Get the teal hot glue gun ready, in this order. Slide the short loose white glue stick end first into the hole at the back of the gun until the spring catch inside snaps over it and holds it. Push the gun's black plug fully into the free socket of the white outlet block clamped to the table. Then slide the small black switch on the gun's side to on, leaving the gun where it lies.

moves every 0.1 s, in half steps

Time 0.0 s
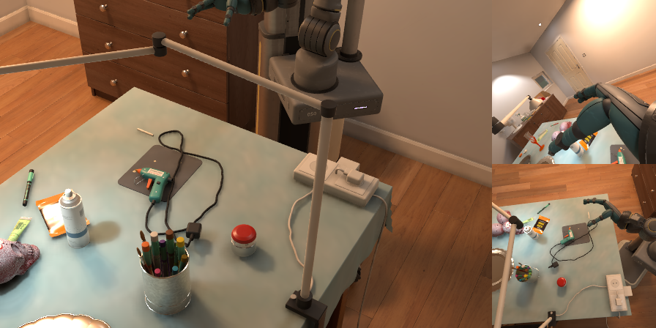C540 R480675585451513414413502549081t513490603i518589604m503590605e567666679

R499500497
Rm500499500
Ri498500500m500484499
Ri496500500m500463488
Ri496500500m501453468
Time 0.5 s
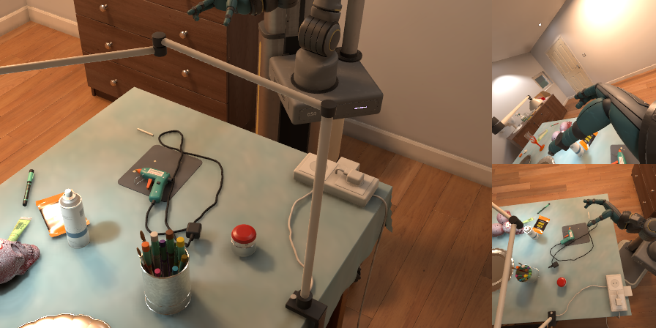C540 R480675585451513414413502549078t513490603i516589604m503572603e567666679

Ri497500500m502464463
Rm501484473
Rm501496488
Rm500499494
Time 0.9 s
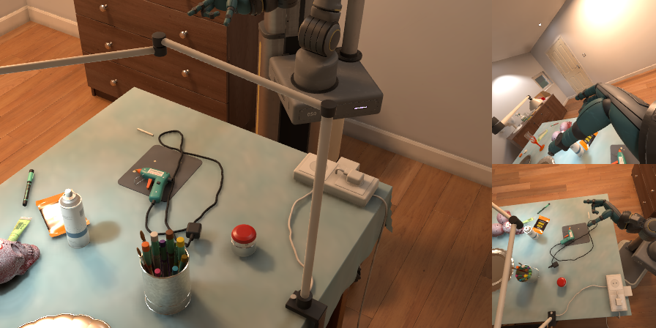C540 R480675585451513414413502549061t513490603i513589604m505537566e567666679

Rm500500496
R491516489508494503500t500506501i500495501
R477538477518486505500t500509500i500490498
R464562464529476507500t500512495i500488494
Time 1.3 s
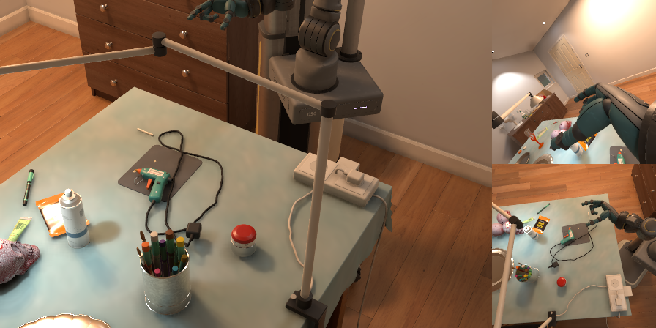C540 R479678583455517413411498546049t513497604i513580604m505537563e567665678

R456576458534472506500t500513488i500487487
R455582460538470509500t500511488i500489489
R455584462538470509500t500511491i500490493
R455586470538470509500t501511496i501490498
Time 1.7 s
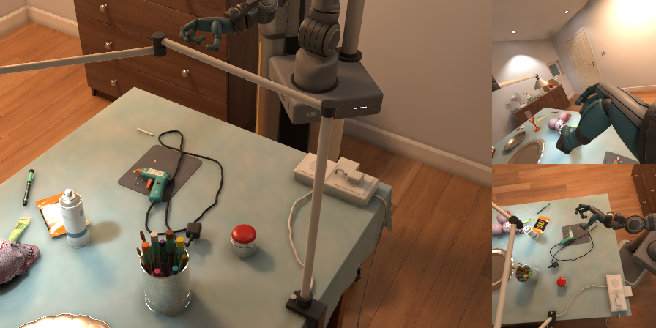C540 R472691577468533411405486529027t513512592i513565592m505537563e561664672

R454588476538470509500t501509498i501490499
R455588484538470509500t501510499i500495500
R456586490536472507500t501508500i501495500
R460582495536472507500t499499500i500499500
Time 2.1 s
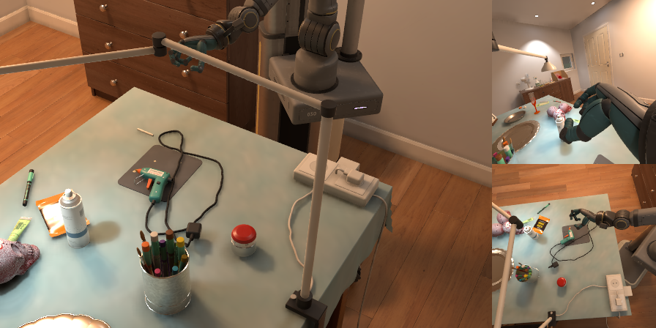C540 R465705575480549415403477510012t514522591i514558592m505537563e554664665

R460582502533474508500t499494500i500499500
R459582506533474508500t500499500i500498500
R457586514535472509500t501503500
R456592519536470507500
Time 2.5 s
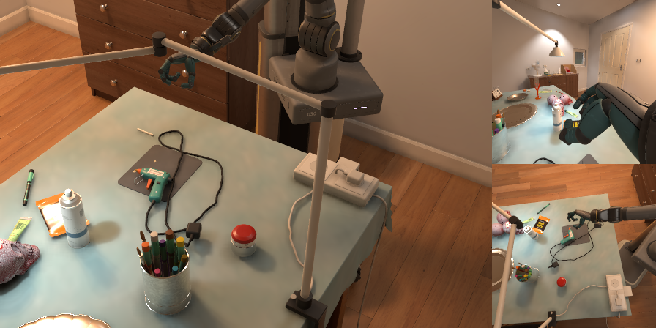C540 R458719576489563424404472491013t514521591i514556592m505537563e548665657

R455596527539470507500t500503500
R455598535539470507500t500502499i501496499m500500499
R455598545539470507500t500501500i500499500m501500500
R454598551538470509500t500501499i500498499
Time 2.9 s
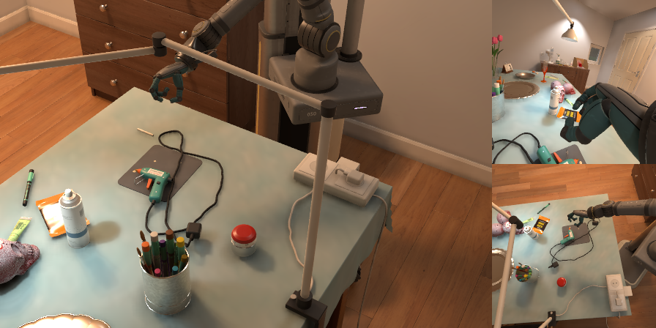C540 R451735582497578437409472470009t514523590i515554591m505537562e538669651

R452596560538470509500t500501500i499501500
R453596565538470509500i500501500
R452594574538470509500m499500500
R453594580538470509500
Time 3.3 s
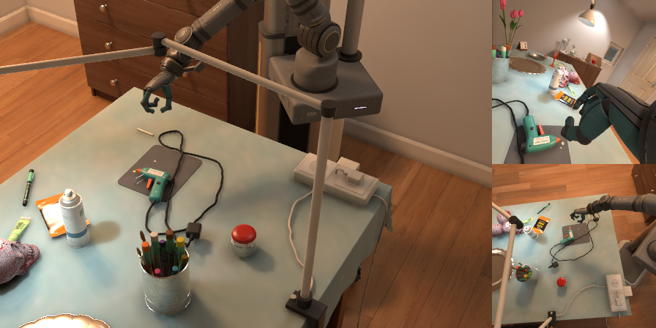C540 R444751593502589455417477449009t514524590i515555591m505537562e528674647

R454592585538470509500
R454590590538470509500
R456586593535472509500
R457582599535472509500
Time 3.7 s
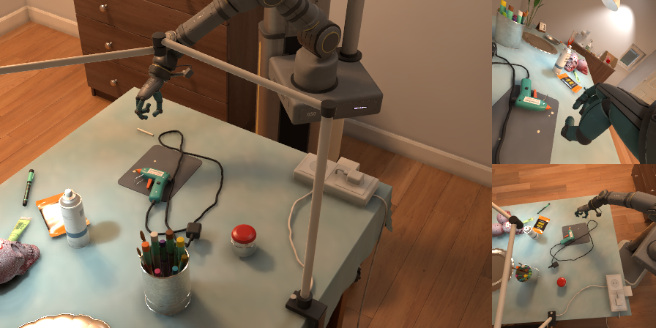C540 R436766609504596474428485433009t514524590i515555591m505537562e518682645

R459580600533474508500
R459576603533474508500
R461576604533474508500
R463570601530476509500
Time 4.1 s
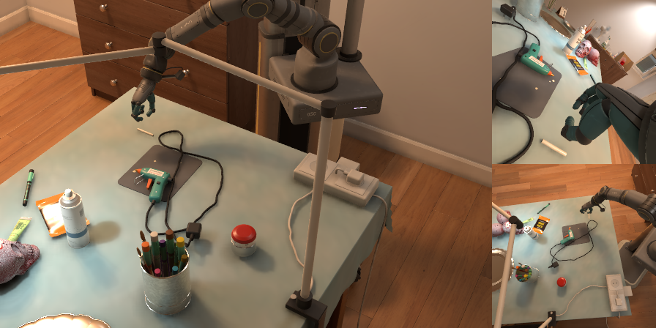C540 R429778626502600493439495421009t514524590i515555591m505537562e509691645

R475550572523482506500
R487528540
hold
hold
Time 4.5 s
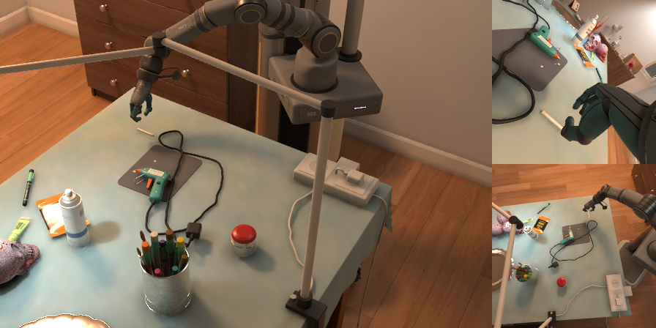C540 R426783633500600500444500417009t514524590i515555591m505537562e505696647

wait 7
R501498498
hold
hold
R505522496500496500500e493508507
R509546494500492500500e484520509
R512564493500490500500
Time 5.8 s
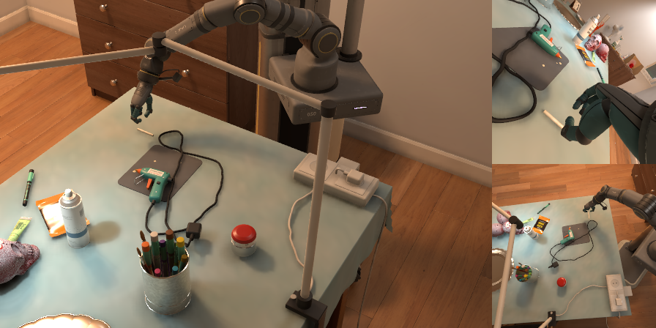C540 R427786633500600500445500416009t514524590i515555591m505537562e504697648

R510566492500490500500
R509552494
R505536496
R502524497
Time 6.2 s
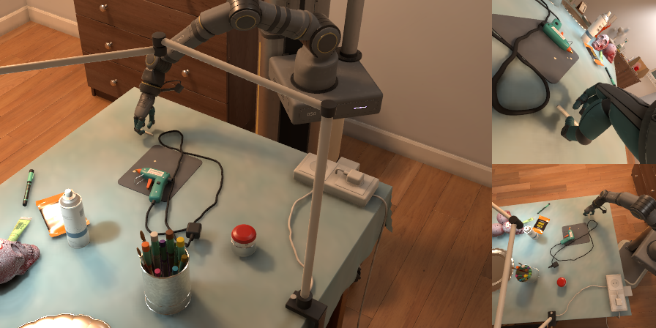C540 R428795632500600500449500414009t514524590i515555591m505537562e501702648

R501518498
hold
hold
hold
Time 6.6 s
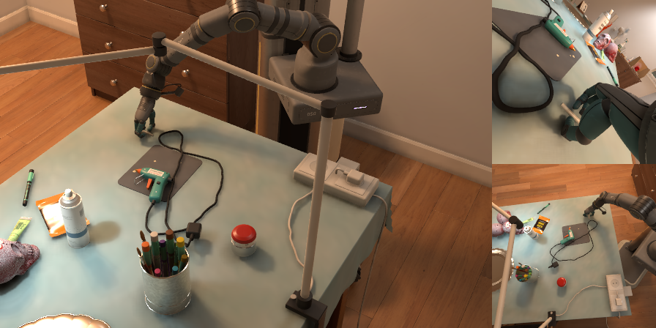C540 R428798632500600500449500414009t514524590i515555591m505537562e501703648

R501500498
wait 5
Rt500505500i500495500
hold
hold
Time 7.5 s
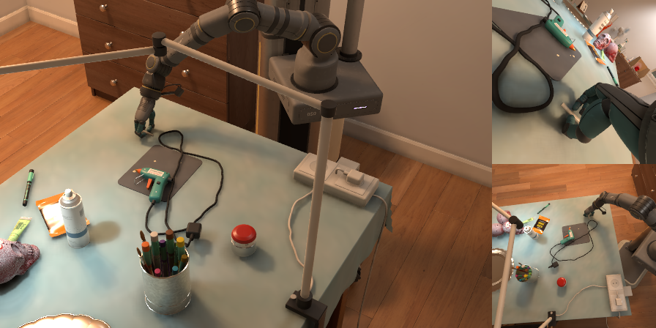C540 R428798632500600500449500414003t514528590i515551592m505537562e501703648

Ri500496500
hold
Rt500501500i500497500
Rt500498500i500499500
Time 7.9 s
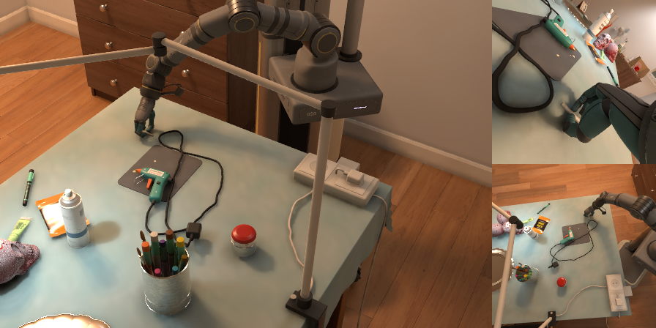C540 R428798632500600500449500414000t514530590i515548592m505537562e501703648

Rt501501499i501497499m500500499
Rt500501500i500499500m501500500
Rt500502499i500498499
Rt500504498i500496498m500500499
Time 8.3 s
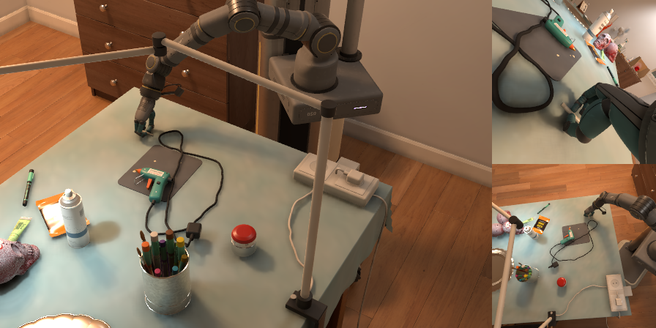C540 R428798632500600500449500414000t515530590i516547591m506536562e501703648

Rt501507497i501493496m500500497
R501496498i501494497
R501492498t501507497i501494497m500500497
R501484498i501493497m500500497
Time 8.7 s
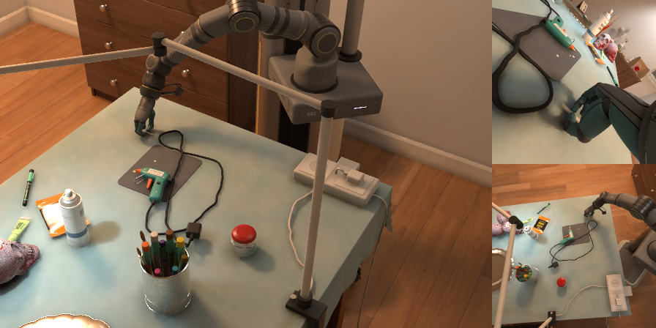C540 R428797632500600500449500414000t515531590i516546591m506537559e501703648

R501478498t501506497i501494497
R501472498t501505498i501495497m500500497
R501466498t501503499i501497498
R501468498t500502499m500500498
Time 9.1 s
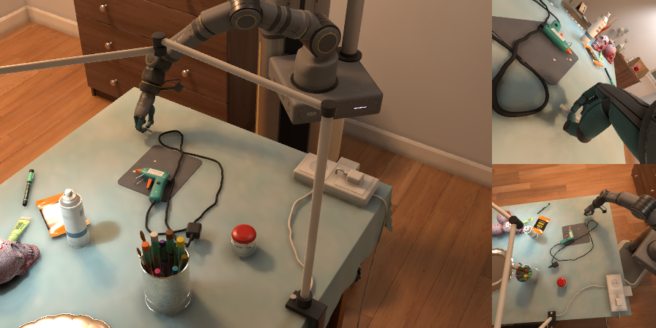C540 R428793632500600500449500414000t515531590i516546592m506537555e502701648

R500476500i500498499m500501499
Rt500501500i500499499m500500501
Rm500500502
Rm500500503
